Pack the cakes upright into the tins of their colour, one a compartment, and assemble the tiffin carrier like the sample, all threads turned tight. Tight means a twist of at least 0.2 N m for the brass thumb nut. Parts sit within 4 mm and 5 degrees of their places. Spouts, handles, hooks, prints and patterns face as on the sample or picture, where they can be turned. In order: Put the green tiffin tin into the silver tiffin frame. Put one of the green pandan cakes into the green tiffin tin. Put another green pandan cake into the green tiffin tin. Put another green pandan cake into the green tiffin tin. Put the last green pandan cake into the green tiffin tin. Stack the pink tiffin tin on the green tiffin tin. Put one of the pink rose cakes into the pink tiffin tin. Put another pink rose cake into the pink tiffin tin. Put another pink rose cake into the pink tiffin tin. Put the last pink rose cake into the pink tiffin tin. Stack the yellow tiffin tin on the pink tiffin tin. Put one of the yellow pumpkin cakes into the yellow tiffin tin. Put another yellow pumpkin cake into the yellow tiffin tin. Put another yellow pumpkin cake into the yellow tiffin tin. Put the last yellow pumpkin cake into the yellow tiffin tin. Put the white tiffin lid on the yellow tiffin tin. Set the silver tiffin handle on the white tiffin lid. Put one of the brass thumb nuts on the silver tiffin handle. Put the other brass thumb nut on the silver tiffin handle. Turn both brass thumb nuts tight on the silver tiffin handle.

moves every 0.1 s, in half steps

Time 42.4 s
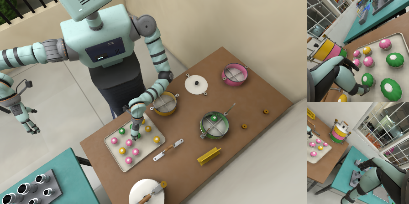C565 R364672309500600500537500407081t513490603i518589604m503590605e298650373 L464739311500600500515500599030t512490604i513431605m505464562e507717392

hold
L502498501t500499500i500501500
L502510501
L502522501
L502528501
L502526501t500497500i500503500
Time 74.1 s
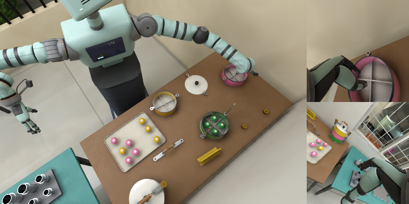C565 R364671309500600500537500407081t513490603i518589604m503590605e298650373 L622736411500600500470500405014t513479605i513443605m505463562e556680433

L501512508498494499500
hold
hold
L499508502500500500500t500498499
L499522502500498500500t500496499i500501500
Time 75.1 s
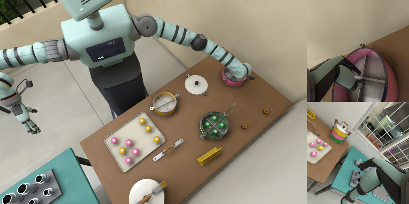C565 R364671309500600500537500407081t513490603i518589604m503590605e298650373 L622749412500600500474500403007t513474604i513445605m505463561e553685425

L497504500t500497500i500504500
Lt500496500i501506500
L499498502t500495500i501507500
hold
Lt500501500i500506500
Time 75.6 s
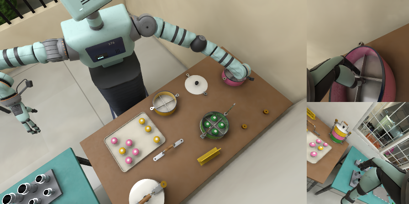C565 R364671309500600500537500407081t513490603i518589604m503590605e298650373 L622750412500600500474500403001t513471605i513451606m505463562e553686424

Lt500496499i501506498
Lt501492497i502509496m500500498
L499494502t501489496i502509496m500500497
L497480497500504500500t501488496i502510496
L497466492500510500500m500500497
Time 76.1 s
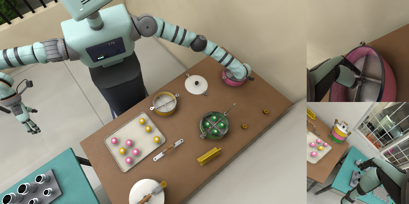C565 R364671309500600500537500407081t513490603i518589604m503590605e298650373 L622749412500600500472500404000t513470604i514453605m505463560e553685426

L496456480500522500500i501511496
L495450469500532500500t501489497m500500497
L493452462500536500500
L493454462500536500500m500500497
L495454464500536500500
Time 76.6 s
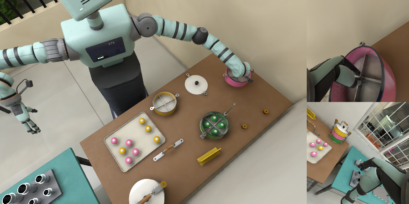C565 R364671309500600500537500407081t513490603i518589604m503590605e298650373 L621738403500600501446501416000t512470604i513453606m505463556e555681434

L496454462499536502500
L495454464499536502500t502489496m500499498
L495454464498536499500
L495454464498536499500
L493454462499538502500
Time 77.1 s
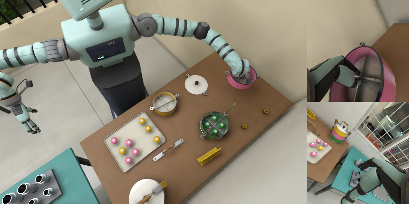C565 R364671309500600500537500407081t513490603i518589604m503590605e298650373 L621726392500600500420500440000t513469604i513453606m505462553e557675438

L495454464500538500500
L496454462500536500500
L496454462499536502500
L495454464499536502500
L493454462498536499500
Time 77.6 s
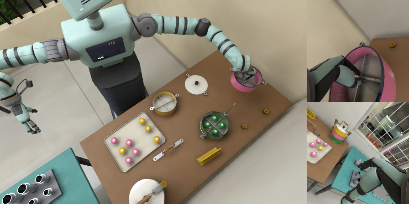C565 R364671309500600500537500407081t513490603i518589604m503590605e298650373 L620714381499600500404500472000t513469604i513453606m505462553e557671439

L495454464498536499500
L493454465500536500500
L492454464500536500500
L490458462498538499500
L488462463500538500500
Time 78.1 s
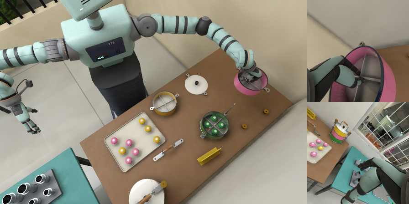C565 R364671309500600500537500407081t513490603i518589604m503590605e298650373 L618703370500600501400500507000t513469604i513453606m505462553e558667437

L485464463499536502500
L483468464499536502500
L479472466498536499500
L475474465498536499500
L473476464500536500500
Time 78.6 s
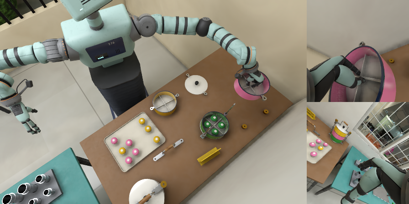C565 R364671309500600500537500407081t513490603i518589604m503590605e298650373 L613696360500600500409500542000t513469604i513453606m505462553e558667434

L471478464500536500500
L468482464499536502500
L466486465499536502500
L462488464500536500500
L459490464500538500500
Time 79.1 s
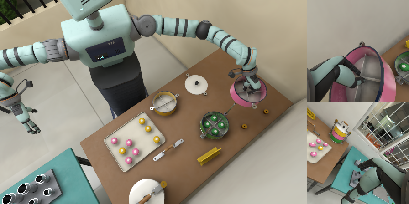C565 R364671309500600500537500407081t513490603i518589604m503590605e298650373 L604692349500600501429500571000t513469604i513453606m505462553e558668430

L458492466500538500500
L457494465499536502500
L455496463499536502500
L455496466500536500500
L455496466498536499500
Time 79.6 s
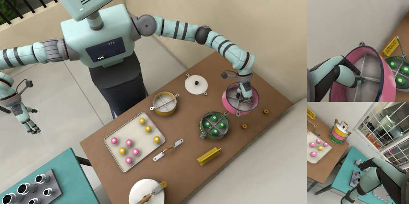C565 R364671309500600500537500407081t513490603i518589604m503590605e298650373 L593692338500600501459500591000t513469604i513453606m505462553e557671424

L457496465499536502500
L457494465499536502500
L455496466500536500500
L455500466500536500500
L458508466500536500500
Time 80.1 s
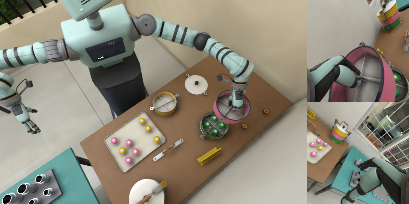C565 R364671309500600500537500407081t513490603i518589604m503590605e298650373 L581692328500600500493500600000t513469604i513453606m505462553e554673414

L470540476500524500500
L485568490500512500500
L496562499
L497540503
L497518503
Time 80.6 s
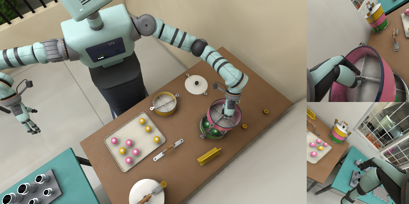C565 R364671309500600500537500407081t513490603i518589604m503590605e298650373 L577707324500600500505500600000t513469604i513453606m505462553e552680412

hold
hold
hold
hold
hold
hold
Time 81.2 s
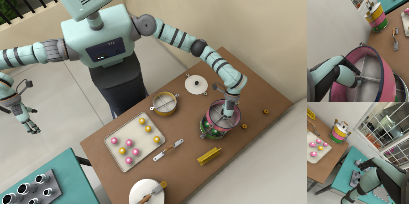C565 R364672309500600500537500407081t513490603i518589604m503590605e298650373 L576708324500600500505500600000t513469604i513453606m505462553e552681412

L500498503497500500500
L500502506494498500500
L500504506493496502500
L502504504
L500506503497500500500
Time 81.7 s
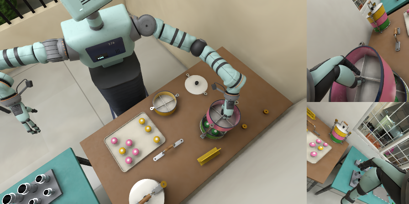C565 R364671309500600500537500407081t513490603i518589604m503590605e298650373 L577709325499600496503504600000t513469604i513453606m505462553e552683414

L497508503
L497506503
L499504502
hold
hold
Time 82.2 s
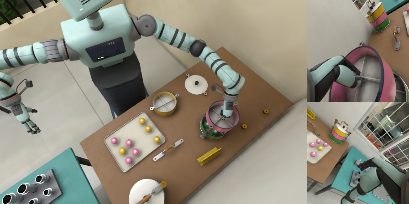C565 R364672309500600500537500407081t513490603i518589604m503590605e298650373 L577712325499600496504504600000t513469604i513453606m505462553e551684415

hold
L499512502
L499532502
L500554503
L500570503
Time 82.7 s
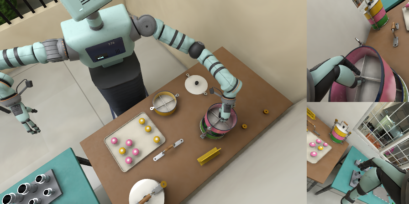C565 R364672309500600500537500407081t513490603i518589604m503590605e298650373 L577722324499600496504504600000t513469604i513453606m505462553e550688415

L499568502
L497558503
L497540503
L497522503t501492497i501509497
Lt500497499i500503499
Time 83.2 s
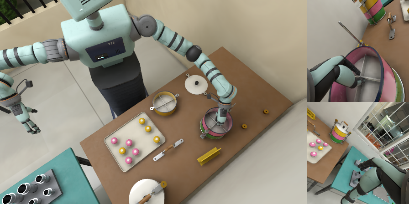C565 R364671309500600500537500407081t513490603i518589604m503590605e298650373 L577734325499600496504504600000t513470604i513453606m505462553e547694414

L499496502t500501500i500499500
Lt500501500i500499500
Lt500502500i500498500
Lt501502500i500498500
Lt500506500i499493500m500500501
Lt500508500i499492499m500499503
Lt500505500m500501505
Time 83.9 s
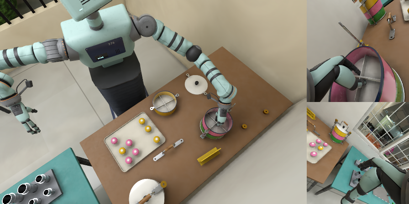C565 R364672309500600500537500407081t513490603i518589604m503590605e298650373 L577734324499600496504504600009t513476604i513446606m505462554e547694414

Lt500502500i500497500m500503505
L500492503m500501505
L500478503m500500504
L496458502
L486432501500498500500m500500502
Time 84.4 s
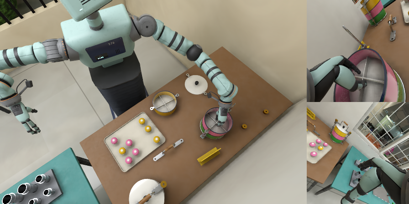C565 R364672309500600500537500407081t513490603i518589604m503590605e298650373 L576730324499600496503504600012t513478604i513443606m506464561e548692415

L470420503t500504500i500497500
L444430504500496500500t500509500i500491500
L418452503500496500500t500512500i500489500
L404480504502494501500t500509500
L400502503502494501500
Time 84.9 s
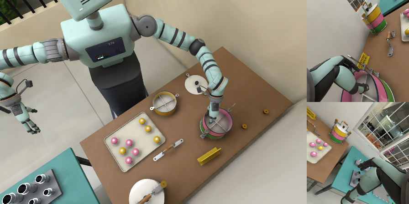C565 R364672309500600500537500407081t513490603i518589604m503590605e298650373 L559715325500600496499504600028t513489604i513433606m506464562e551688420

L400512503502494501500
L398514504500494503500
L398516504500494503500e485528490
L400516503502496501500e480530480
L399516497502496501500e477528469
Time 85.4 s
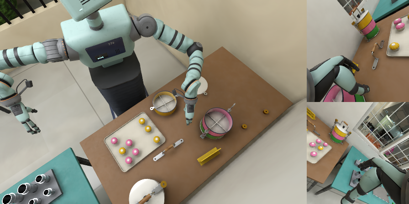C565 R364672309500600500537500407081t513490603i518589604m503590605e298650373 L531720325500600497493503600030t512490604i513432606m506464562e548694419

L399516491502494501500e472530459
L401518483500494500500
L405516475500494500500
L408516465502494501500
L412518458502494501500
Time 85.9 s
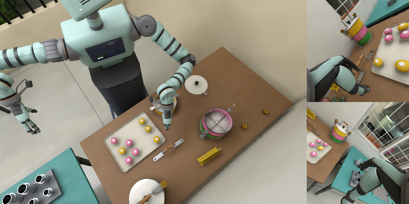C565 R364672309500600500537500407081t513490603i518589604m503590605e298650373 L504726319500600498487502599030t512490604i513432606m506464562e538702404

L417518449500494500500
L420518443500494500500
L422518440500494500500
L425516440500494500500
L425516440499494502500
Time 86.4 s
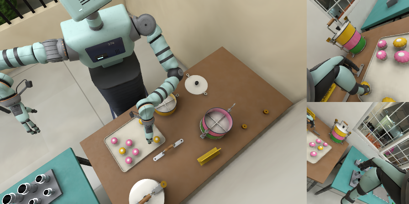C565 R364672308500600500537500407081t513490603i518589604m503590605e298650373 L481731302501600500481500598030t512490604i513431606m506464562e518704385

L425518440499494502500
L428518440500494500500
L438516449499494502500
L463520470
L485520487
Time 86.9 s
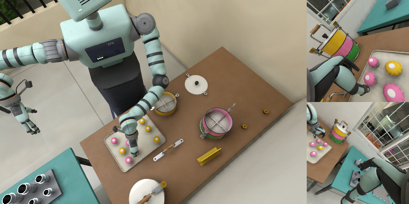C565 R363672308500600500537500407081t513490603i518589604m503590605e298650373 L463737288500600500476500597030t512490604i513431606m506464562e499700373

L497510497
hold
L503498503
hold
hold
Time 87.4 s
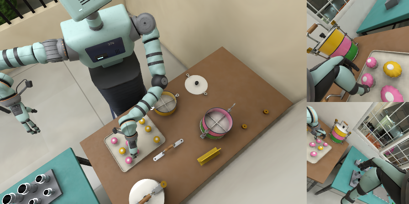C565 R364672309500600500537500407081t513490603i518589604m503590605e298650373 L462739287500600500476500597030t512490604i513431606m506464562e498700373

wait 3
L503496503
hold
hold
L503510503t500499500i500501500
L505524504
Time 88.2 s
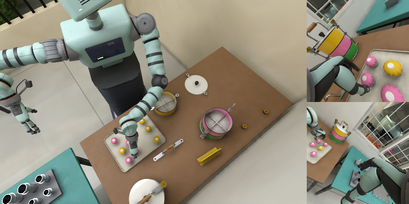C565 R364672309500600500537500407081t513490603i518589604m503590605e298650373 L463741287500600500476500597030t512490604i513432606m506464562e499701373

L502528504500500500500
L502526504t500497500i500502500
L503516503t500495500i500505500
Lt500495500i500505500
Lt500495500i500506500
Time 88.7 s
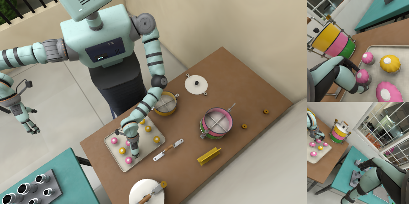C565 R364672309500600500537500407081t513490603i518589604m503590605e298650373 L463746287500600500476500597023t513486605i513436606m506464562e498702374

L500496503t500496500i500506500
Lt500498499i500503499
Lt500495499i500505499m500500498
L500494503m500500497
L503480503t501494499i501506499
L509464505500498500500m500500497e511488494
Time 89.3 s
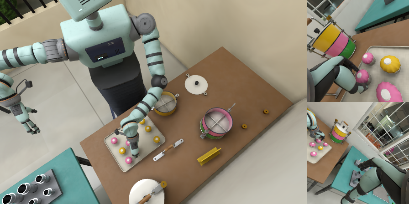C565 R364672308500600500537500407081t513490603i518589604m503590605e298650373 L463745287500600500476500597021t512484604i513439605m506464560e498702374

L527446515500490500500m500500497e524490500
L550436525500484500500
L573446532500478500500
L588460537500472500500t500495500m500499498
L594468542500470500500
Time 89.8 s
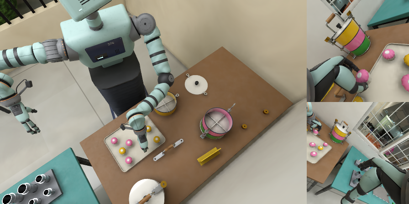C565 R364672309500600500537500407081t513490603i518589604m503590605e298650373 L479732294500600499460500592020t513484604i513439605m506463557e508703378

L595472543501470498500e545510531
L596474542501470498500e542506528
L596472542501470498500e536506529
L595472543501470498500e533504529
L594472542500470500500e532502528
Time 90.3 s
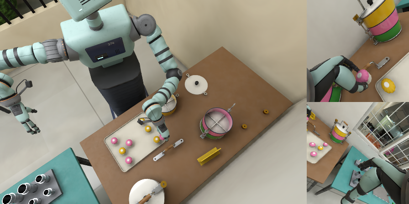C565 R364672308500600500537500407081t513490603i518589604m503590605e298650373 L505724305500600500436500577019t513483604i513440605m506463555e520706387

L595472540500470500500
L596474542501468498500
L595474543501468498500
L595472543501470498500e527494521
L595472540500470500500e528488519
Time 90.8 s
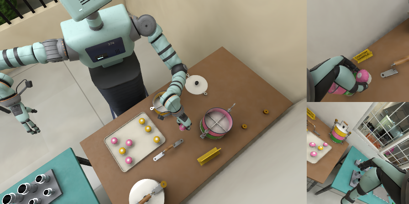C565 R364672309500600500537500407081t513490603i518589604m503590605e298650373 L531717316500600500417500555019t513483604i513440605m506463555e527706395

L596472542500470500500e527488518
L595472543501470498500e525488517
L594472542501470498500e524484513
L594474542500470500500e524480513
L592478541500470500500e527480515
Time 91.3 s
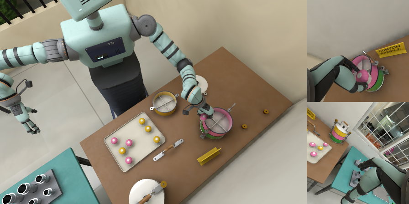C565 R364672309500600500537500407081t513490603i518589604m503590605e298650373 L557710327500600500404500529019t513483604i513440605m506463555e535702400

L589496541501470498500e528482519
L586520538501472498500
L564550530498480499500
L538572520498488499500
L518562510
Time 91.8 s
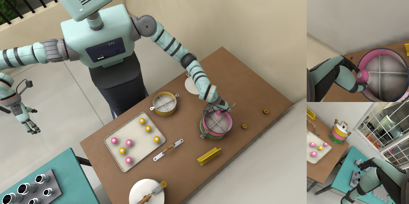C565 R364671309500600500537500407081t513490603i518589604m503590605e298650373 L577720335499600500400500507019t513483604i513440605m506463555e540700407

L505540504
L499518502
hold
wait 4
L499498502
hold
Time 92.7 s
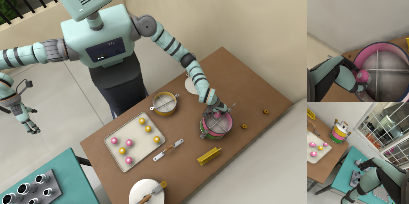C565 R364672309500600500537500407081t513490603i518589604m503590605e298650373 L577726335500600500400500507019t513483604i513440605m506463555e540702408

L499496502
hold
hold
L499508502
L497516503
L499518504
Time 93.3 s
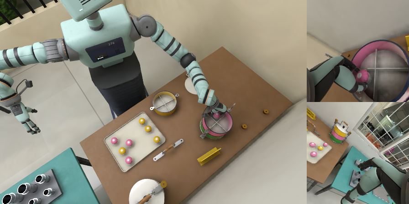C565 R364672309500600500537500407081t513490603i518589604m503590605e298650373 L577728335500600500400500507019t513483604i513440605m506463555e540703409

L500514503i500504500
L500506503t500499500i500501500
L500498503t500501500i500499500
Lt500502500i500499500
Lt500502500i500498500
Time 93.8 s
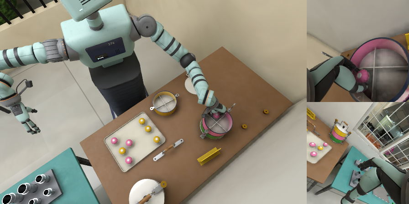C565 R364672309500600500537500407081t513490603i518589604m503590605e298650373 L577730335500600500400500507022t513485605i513438605m506463555e539703409

Lt500503500i500498500
Lt500504500i500495500m500500501
Lm500501504
Lm500500505
L499494502m500500505
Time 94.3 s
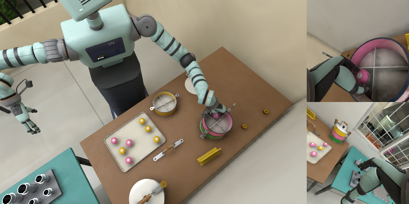C565 R364672309500600500537500407081t513490603i518589604m503590605e298650373 L577730335500600500400500507028t513489605i513433605m506463559e539703409

L499480502i500499500
L494462500e505488491
L481438497500504500500m500500501
L464424492499510502500t500502500i500498500
L437440484497518503500
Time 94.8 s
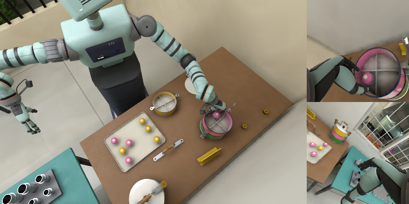C565 R364671309500600500537500407081t513490603i518589604m503590605e298650373 L571716334499600499401499513029t513490605i513432605m506463562e539701406

L415466479496524505500
L406492477496528505500e476520487
L403510474496528505500e477520493
L403518474495528506500
L405520475495528506500
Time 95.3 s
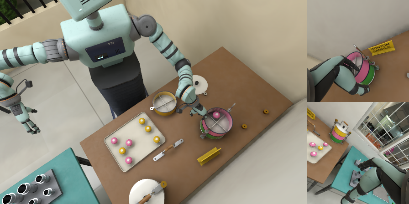C565 R364672309500600500537500407081t513490603i518589604m503590605e298650373 L544717326495600495408497539031t512490604i513431605m506463562e532707403

L405518475496528505500
L405518475496528505500
L403518474495528506500e481512489
L405518475495528506500
L406516477495528506500
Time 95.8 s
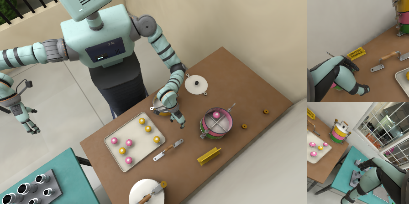C565 R364672309500600500537500407081t513490603i518589604m503590605e298650373 L517723318490599493422496562031t512490604i513431605m506463562e525712400

L405518475495528506500
L405518475495528506500
L406518477493528505500
L405518475493528505500e479498479
L405518475495530506500
